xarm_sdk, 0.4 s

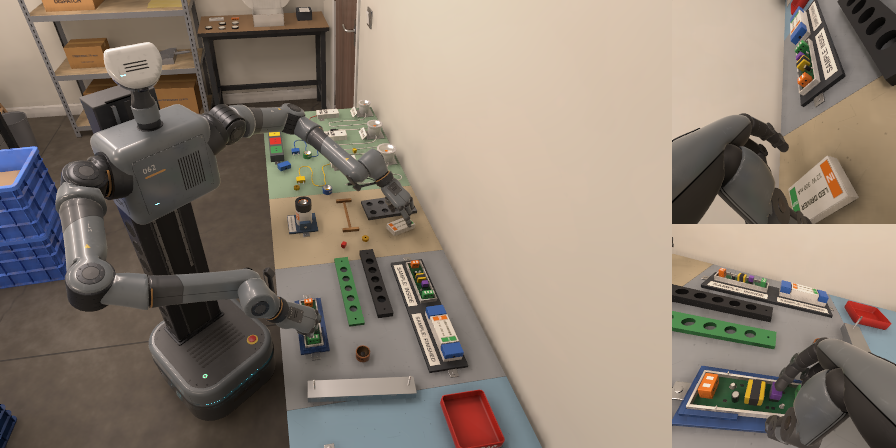R 588 43 52, -24 23 -94, 82 57 -7, 17, tips 17 23 123, 25 69 125, 6 44 74, -13 40 66. L 510 583 72, 11 34 -93, -98 17 -6, 53, tips 16 1 123, 28 -93 125, 6 -44 75, -13 -40 67. Base. Camera 1154 -430 1050, -52 55 -65, 72 69 0
right.set_servo_cartesian([588.3, 42.8, 52.4, -175.7, -19.2, 123.3])
right.set_gripper_position(147)
right.move_thumb(16.9, 23.2, 123.2)
right.move_index(25.5, 68.7, 124.6)
right.move_middle(5.6, 44.1, 74.2)
right.move_ring(-13.1, 40.1, 66.2)
left.set_servo_cartesian([510.2, 583.2, 71.8, -176.4, 20.8, -98.5])
left.set_gripper_position(465)
left.move_thumb(16.4, 0.6, 123.3)
left.move_index(27.8, -92.9, 124.7)
left.move_middle(5.6, -43.8, 74.6)
left.move_ring(-13.1, -40.2, 66.7)
base.move(0.0, 0.0, 0.0)

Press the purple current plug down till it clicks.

right.set_servo_cartesian([587.8, 42.9, 34.8, -175.5, -19.2, 123.3])
right.set_gripper_position(149)
right.move_thumb(17.0, 23.1, 123.2)
right.move_index(25.4, 70.0, 125.0)
right.move_middle(5.6, 44.1, 74.9)
right.move_ring(-13.1, 40.1, 66.3)
left.set_servo_cartesian([510.4, 583.4, 71.5, -176.4, 20.8, -98.5])
left.set_gripper_position(460)
left.move_thumb(16.5, 0.5, 123.4)
left.move_index(27.3, -93.1, 124.7)
left.move_middle(5.6, -43.9, 74.4)
left.move_ring(-13.1, -40.2, 66.8)
